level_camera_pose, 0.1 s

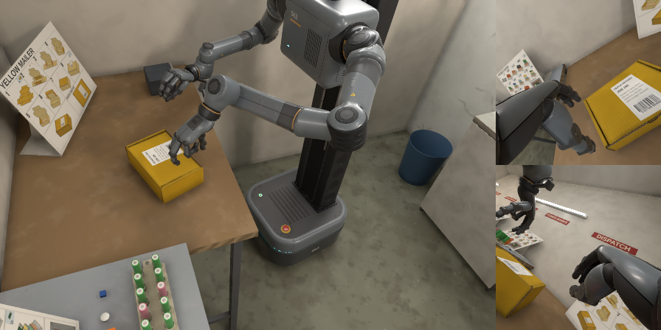R -252 798 1090, -55 50 -67, -25 -86 -44, 12, tips 17 33 123, 25 62 124, 6 61 124, -13 40 66. L -138 779 789, -2 100 -1, 77 3 63, 79, tips 17 1 124, 28 -94 125, 6 -94 125, -13 -40 67. Base. Camera 1743, 4 72 69, 100 -5 0
R437699522445550433475414456012t500500500i500500500m500500500r500500500 L466695447498600499577503563079t500500500i500500500m500500500r500500500 B500500500

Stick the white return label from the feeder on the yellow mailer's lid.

Rm500499500 L470694443498600499577502563079i499500500m500501501
